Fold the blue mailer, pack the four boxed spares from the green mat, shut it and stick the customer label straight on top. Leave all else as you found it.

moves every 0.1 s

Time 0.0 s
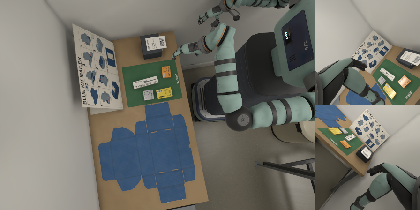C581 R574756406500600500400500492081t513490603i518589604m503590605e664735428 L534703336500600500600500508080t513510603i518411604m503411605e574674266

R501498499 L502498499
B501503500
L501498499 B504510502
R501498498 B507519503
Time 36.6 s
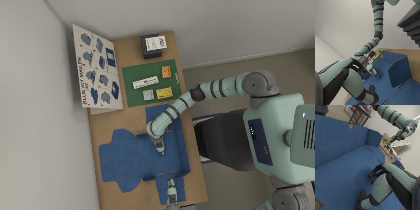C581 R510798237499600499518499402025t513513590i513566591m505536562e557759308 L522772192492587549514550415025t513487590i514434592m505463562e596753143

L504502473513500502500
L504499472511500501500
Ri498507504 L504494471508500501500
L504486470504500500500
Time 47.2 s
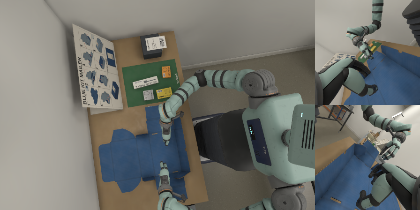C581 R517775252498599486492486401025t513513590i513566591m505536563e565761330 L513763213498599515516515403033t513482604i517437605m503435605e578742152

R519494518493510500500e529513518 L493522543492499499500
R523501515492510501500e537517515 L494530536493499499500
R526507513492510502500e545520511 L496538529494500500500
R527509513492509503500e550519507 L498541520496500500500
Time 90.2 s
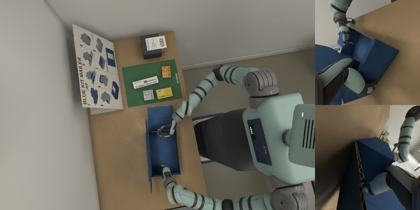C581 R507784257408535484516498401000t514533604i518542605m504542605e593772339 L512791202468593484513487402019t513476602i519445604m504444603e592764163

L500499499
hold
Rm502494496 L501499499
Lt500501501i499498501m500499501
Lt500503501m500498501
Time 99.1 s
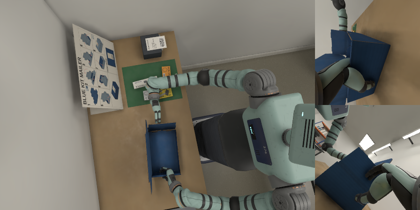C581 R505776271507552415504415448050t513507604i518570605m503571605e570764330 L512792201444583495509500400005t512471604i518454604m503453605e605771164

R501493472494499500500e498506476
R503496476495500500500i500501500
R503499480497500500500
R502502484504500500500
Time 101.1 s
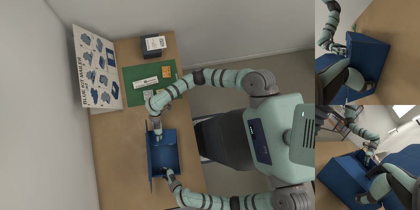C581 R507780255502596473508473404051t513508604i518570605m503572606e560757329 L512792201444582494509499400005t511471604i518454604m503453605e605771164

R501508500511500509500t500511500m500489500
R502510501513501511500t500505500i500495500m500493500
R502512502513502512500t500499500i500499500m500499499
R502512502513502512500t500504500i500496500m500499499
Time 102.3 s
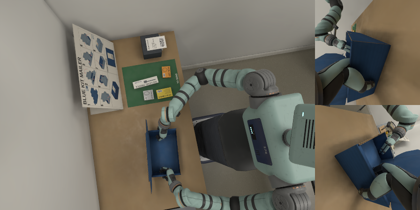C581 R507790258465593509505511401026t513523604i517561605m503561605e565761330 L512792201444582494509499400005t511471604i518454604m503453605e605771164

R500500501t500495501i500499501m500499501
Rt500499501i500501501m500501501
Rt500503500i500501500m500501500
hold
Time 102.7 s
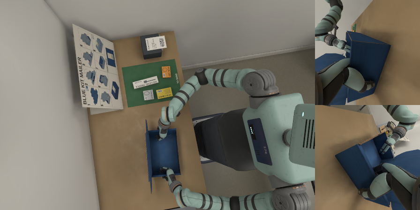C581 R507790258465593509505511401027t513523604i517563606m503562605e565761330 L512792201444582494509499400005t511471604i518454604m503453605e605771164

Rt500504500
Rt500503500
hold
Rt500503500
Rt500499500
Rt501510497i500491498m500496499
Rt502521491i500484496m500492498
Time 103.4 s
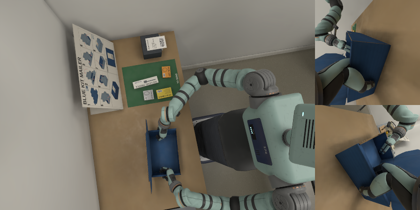C581 R507790258465593509505511401022t513527604i518562605m503561605e565761330 L512792201444582494509499400005t511471604i518454604m503453605e605771164

Rt503529486i500478494m501489497
Rt503527487
Rt503527487i499480494
hold
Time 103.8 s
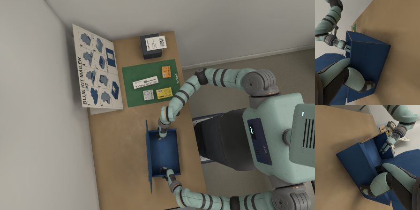C581 R507790258465593509505511401012t514531603i518555604m504556604e565761330 L512792201443582494509499400005t511471604i518454604m503454605e605771164

R501499499i499486495
Rt503525487i499486495m500494498
Rt503523488 Lt502487496
R501498497t503523489m500495499 Li499505498
R501498498t503523488
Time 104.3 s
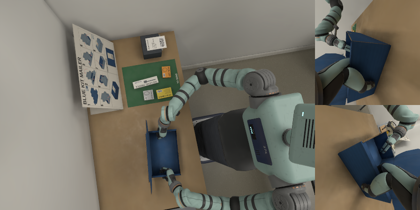C581 R507791259465593509505512401004t513535602i517552603m504552603e565760331 L512792201443582494509499400005t512472604i518455604m503454605e605771164

R501498498498500500500
R501499498496499500500i500488496m500495498
R501499499495498499500
R501498499494498499500
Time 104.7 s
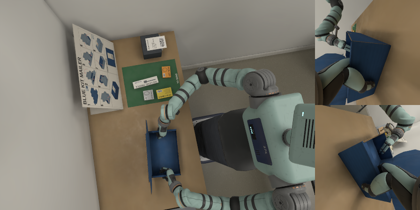C581 R507791259465594506506508400004t513536602i517552603m504553603e566761332 L512792201444582494509499400005t512472604i517455604m503454605e605771164

hold
hold
R502499498498499506500t503519490i500489496
R503501498497499512500t502515493i500492497m500496498
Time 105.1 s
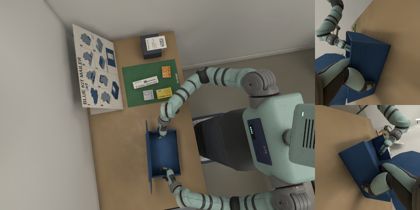C581 R507791259463593500508503400004t513536602i517552604m504553603e568762333 L512792200444582494509499400005t512472604i517455604m503454605e605771164

R503501498497499514500t502512495i500494498m500497498
R503502498497499513500t502510496i500496499m500498499
R502504498498499511500t502509497i500497499
R502505498499499508500t502508497i500498499m500499499
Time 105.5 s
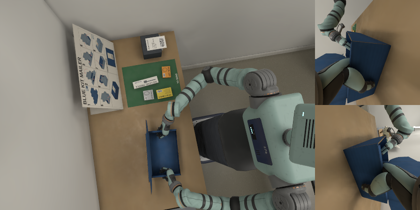C581 R507791259446584496508500400005t512534602i517552604m504553603e576766334 L512792200443582494509499400005t511472604i517455604m503454605e605771164

R502507498
R501509499t502509497i500499500
Ri500498500m500501501
hold
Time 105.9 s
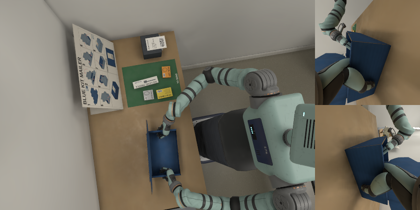C581 R507792259445583496508500400006t512533603i517552604m504552603e577767334 L512792200443582494509500400005t511472604i517455604m503454605e605771164

hold
hold
hold
R498500498500499502500t502509497 L499498499500500501500
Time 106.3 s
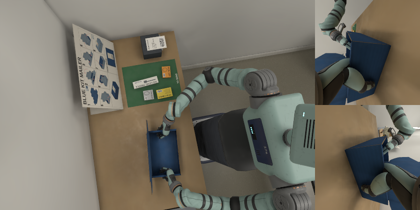C581 R507792259445584496508500400007t512533603i517551604m504553604e577767334 L512792200444582494509500400005t511472604i517455604m503454605e605771164

R495494497500498501500e495499496 L497494498500499500500
R490494495499497501500t502510496i500497499m500499500 L495494496500497500500
R487495494499496501500t501510497i500496499 L495496495500496501500
R486496493500496501500 L495497496501496501500
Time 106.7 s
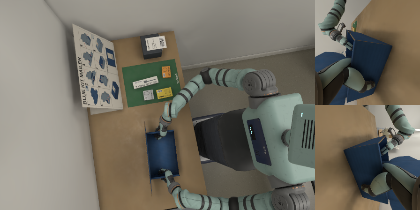C581 R503791257446584493512500401006t512534603i517552604m504553604e573765332 L510791198444582492513499401005t512472604i517454604m503454605e604770164

R487498494500496501500 L496498497501496500500
R490501495500496501500i500495499m500498500 L497501498500497500500
R494502496 L497503499500498501500
R497501498t501510496
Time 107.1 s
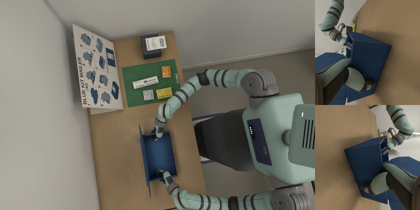C581 R498791255446584491517501401006t512534603i518552604m504553604e568763330 L508791197444582490518500402005t512472604i517454604m503454605e603770165

hold
L501499501500500500500
hold
Rt501508497 Lt500490497i500504498m500502499
Rt500503499i500499500m500499500 Lt500497499i500501500m500501500
Rt500499500i500501500m500501500 Lt500501500i500499500m500499500
Rt500499500i500501500m500502500 Lt500501500i500499500m500499500
Rt500498500i500502500m500503500 Lt500501500i500498500m500498500
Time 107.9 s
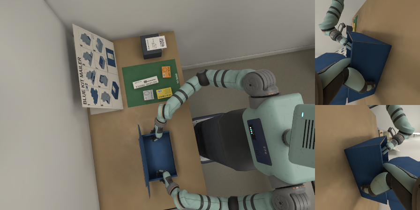C581 R497791254446584491517501401009t512532604i518553605m504553604e568763329 L508792197444582490518500402008t512474604i518453604m503453605e603770165

Rt500498500i500503500m500503500 Lt500502500i500497500m500497500
Rt500492500i500506500m500506500 Lt500505500i500494500m500492500
Rt500485501i500512501m500511501 Lt501511500i500488501m500487500
Rt500480501i500516501m500516501 Lt501512500i500485501m500486500
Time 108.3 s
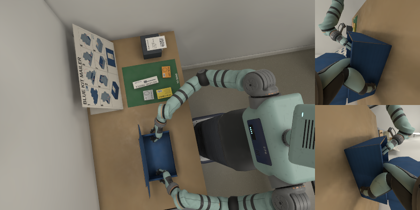C581 R497791254446584491517500401023t512524604i518560605m504561605e568763329 L508792197444582490518500402021t512479605i518446605m503445605e603770165

Rt500479500i500518500m500518500 Lt501508500m500489500
Rt500480500i500518500m500518500 Li500494500
Rt501482500i500517499m500517500 Lt500501500
Rt501487499i500510499m500510500 Li500499500
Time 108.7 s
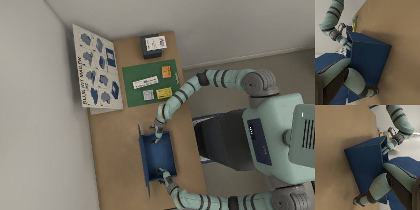C581 R497791254446584491517500401072t512499605i518584606m504583606e568763329 L508792197444582490518500402040t513487605i518435605m503434605e603770165

Ri500502500m500503500
hold
hold
hold
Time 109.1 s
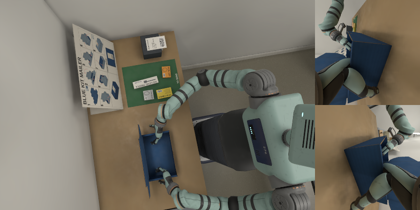C581 R497791254446584491517501401081t513493604i518586605m504587605e568763329 L508792197444582490518500402040t513487605i518435605m503434605e603770165

hold
R502496500 L502496500
R508479501 L506481501500500500500
R513461503499500500500 L512466500
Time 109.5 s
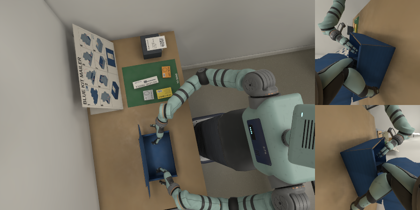C581 R499788255446584491517501401081t513492604i518586605m504586606e568762331 L509788197444582489518500402040t513487605i518435605m503434605e603770164

R513461508498504497500e496491512 L515462495503499499500e500495488
R509470513498508494500e497493510 L515465488506497498500e503495487
R504479516497510491500 L515471478509495498500e508495483
R501484518496512489500 L515477471512493498500e514496481
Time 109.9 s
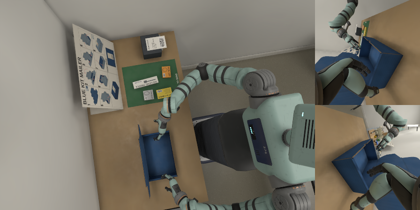C581 R503774261454589494504495400081t513492604i518586605m504586606e566759336 L516773190447585495524510403040t513487605i518435605m503434605e606768157

R500486520496514488500 L515479468513492497500e516496481
R501487520497514488500 L515479467512492497500e516496482
R500487520497513488500 L516479467512492498500
R500487521496513488500 L515480470512492498500
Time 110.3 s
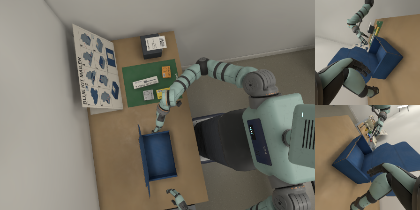C581 R503769270471596497482491402081t513492604i518586605m504586606e566754342 L523764176450586505536527411040t513487605i518435605m503434605e614766149

R501488522497514489500 L509487482507495498500
R503492524497514490500
R505497530497515492500 L500499500500500500500
R507503536498517494500
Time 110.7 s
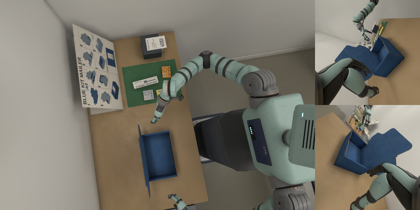C581 R504767282484599498458491409081t513492604i518586605m504586606e568750350 L524762173451587508539530413040t513487605i518435605m503434605e616765146

R509506538499518496500e526502520 L501498501
R510507539499518497500e529504518
R510508539499518498500
R510508539500518498500
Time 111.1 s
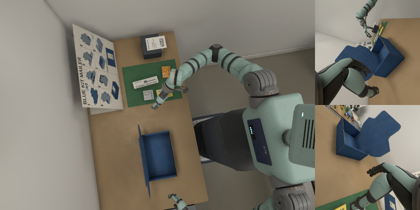C581 R508771300488599499435492425081t513492604i518586605m504586606e581751359 L524762173451587508539530413040t513487605i518435605m503434605e616765146

R509508539500518497500
R509508540499518497500e528500512
R509508539499518497500e528501509
R510508539500518497500e526500508
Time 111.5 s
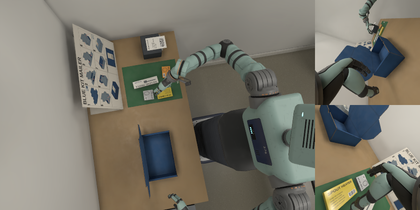C581 R512775318493600500416494446081t513492604i518586605m504586606e594751365 L524762173451587508539530413040t513487605i518435605m503434605e616765146

R510508539500518497500
R510508539499518498500
R510508540500518498500
R510508540500518497500
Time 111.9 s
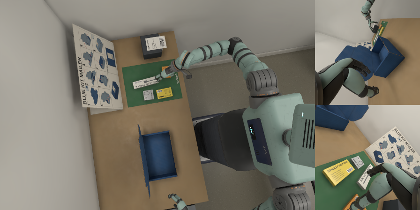C581 R516779335497600501404497471081t513492604i518586605m504586606e605750368 L524762173451587508539530413040t513487605i518435605m503434605e616765146

R509508539499518497500e518501501
R509507536500517497500e515502499
R506504522500511498500
hold
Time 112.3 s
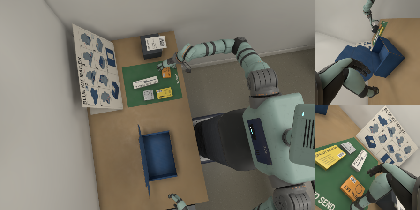C581 R519782348500600499400500491081t513492604i518586605m504586606e612750369 L524762174451587508539530413040t513487605i518435605m503434605e616764146

hold
R501498499
hold
hold
hold
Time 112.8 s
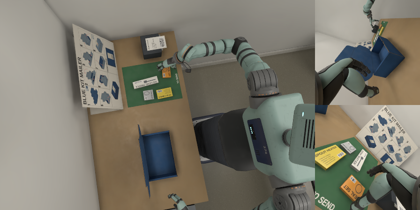C581 R519782348500600500400500491081t513492604i518586605m504586606e612750369 L524762173451587508539530413040t513487605i518435605m503434605e616765146

L502498500
hold
L501499499
L501499499
R502498500
R501506500t500508501i500497500m500496500
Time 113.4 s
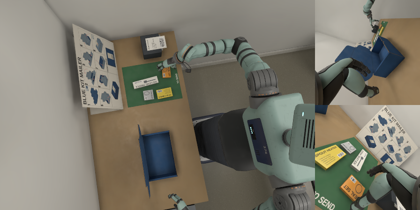C581 R519782348500600500400500491081t513492604i518586605m504586606e612750369 L525762173451587508539530413040t513487605i518435605m503434605e616764146

R500520499
R500527499i500497500m500496500
R500525499t500504500i500496500m500496500
R501517500t500503500i500496500m500495500
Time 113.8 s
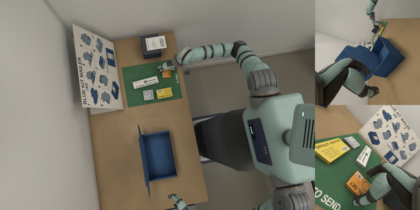C581 R518792348500600500400500491068t513501605i518581606m504581605e613755365 L525762173451587508539530413040t513487605i518435605m503434605e616764146

R501506500t500503500i500496500m500495500
Rt500504500i500497500m500495500
Ri500497500m500495500
Rt500503500i500497500m500495500
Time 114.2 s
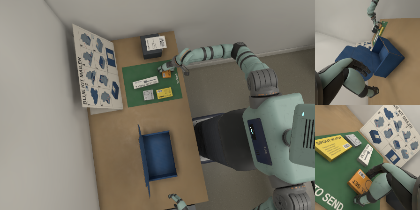C581 R518794348500600500400500491059t513505605i518576606m504575605e613755364 L525762173451587508539530413040t513487605i518435605m503434605e616764146

Rt500503500i500497500m500495500
Rt500503500i500497500m500495500
Rt500503500i500497500m500495500
Rt500503500i500496500m500495500
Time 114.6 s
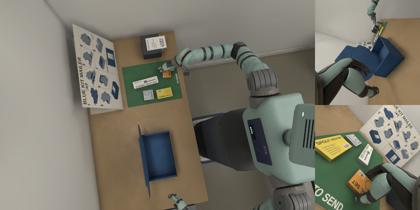C581 R518794348500600500400500491051t513508605i518573606m504569606e613755364 L525762173451587508539530413040t513487605i518435605m503434605e616764146

Rt499503500m500495500
Rt499499500i500496500m499500500
Ri500496500
Ri500496500
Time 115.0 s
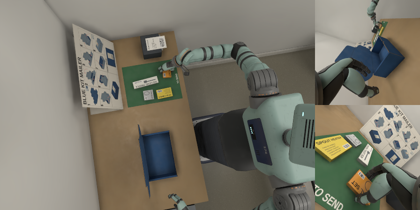C581 R518794348500600500400500491049t513507605i518568606m503568606e613755364 L525762173451587508539530413040t513487605i518435605m503434605e616764146

Rt500499500i500498500
Rt500504500m500498500
Rt501509499i500496499m500496499
Rt501512499i500494499m501496499
hold
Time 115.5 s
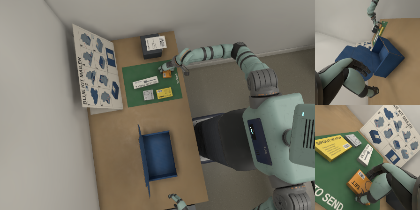C581 R518794348500600500400500491046t513508604i518567605m503567605e613755364 L525762173451587508539530413040t513487605i518435605m503434605e616764146

Rt500512499i500492499m500494499
hold
hold
R502478494
R502459486
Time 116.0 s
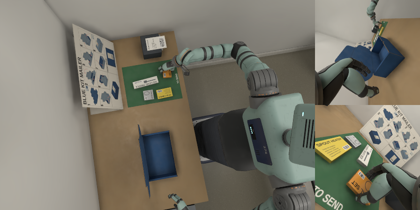C581 R519791347500600500400500491046t513508604i518566605m503566605e613754365 L525762173451587508539530413040t513487605i518435605m503434605e616765146

R501460475e487491507
R498470465500499500500
R493479458
R488486453500499500500
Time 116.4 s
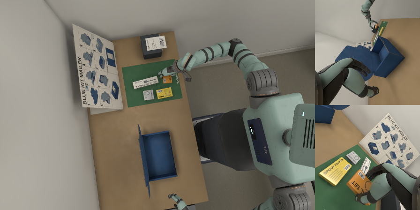C581 R517777332500600500400500490046t513508604i518566605m503566605e604752367 L525762173451587508539530413040t513487605i518435605m503434605e616765146

R486490452e463509485
R487490452499499500500e462510480
R487490451e461509477
R487490451500498500500e461507474
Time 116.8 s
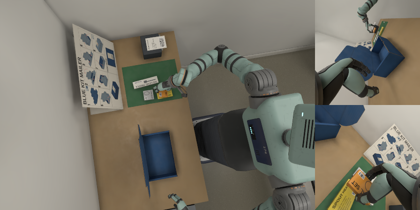C581 R511774311500600500401500489046t513508604i518566605m503566605e587755358 L524762173451587508539530413040t513487605i518435605m503434605e616765146

R487490451
R487490451
R487490451499499501500
R487490452
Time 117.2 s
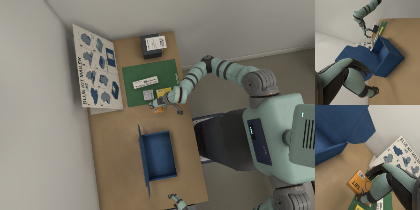C581 R505770289500600501401500487046t513508604i518566605m503566605e571757344 L525762173451587508539530413040t513487605i518435605m503434605e616764146

R491492452499499500500
R496494451
R502496450500499501500
R506497449500498501500
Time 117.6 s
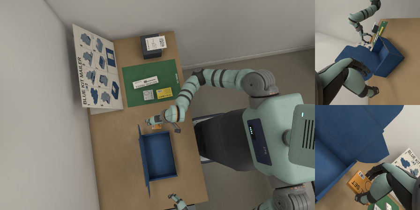C581 R502768267500600501401500486046t513508604i518566605m503566605e560758326 L524762173451587508539530413040t513487605i518435605m503434605e616764146

R508498450
R508499450499499500500
R508498450
R508498450500499500500
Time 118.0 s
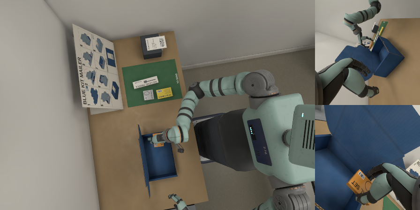C581 R506768244500600500401500485045t513508604i518566605m503566605e556758308 L525762173451587508539530413040t513487605i518435605m503434605e616764146

R508499450500498500500e489487465
R507500450e481476474
R504505452499499501500e477469477
R501509457e483472477
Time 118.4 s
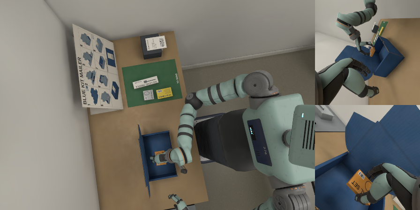C581 R508769221500600501401500483045t513508604i518566605m503566605e550748294 L525762173451587508539530413040t513487605i518435605m503434605e616765146

R500505475e493484484
R500500493t502512499
hold
hold
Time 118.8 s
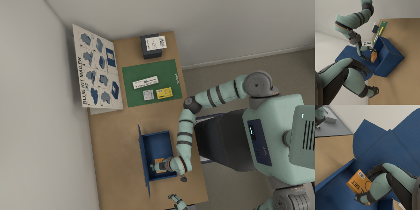C581 R508771214500600501401500483045t514508605i518566605m503566605e548744289 L525762173451587508539530413040t513487605i518435605m503434605e616764146

R501498502499499500500
hold
R501510501t499512499
R501531502
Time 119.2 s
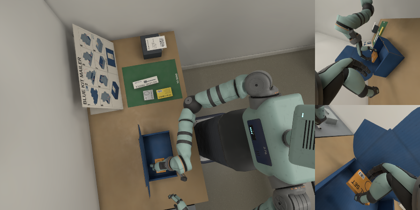C581 R508773214500600500402500482045t514508605i518566605m503566605e548745290 L525762173451587508539530413040t513487605i518435605m503434605e616764146

R501542502
R501540502
R501532502
R501521501
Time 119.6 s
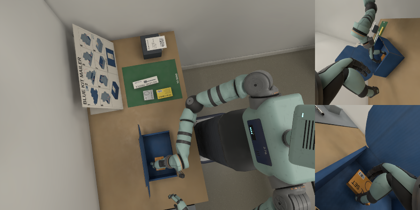C581 R508791214500600500402500482045t513508605i518566605m503566605e552750291 L525762173451587508539530413040t513487605i518435605m503434605e616764146

R502511501e500500500
R501503501
hold
hold
hold
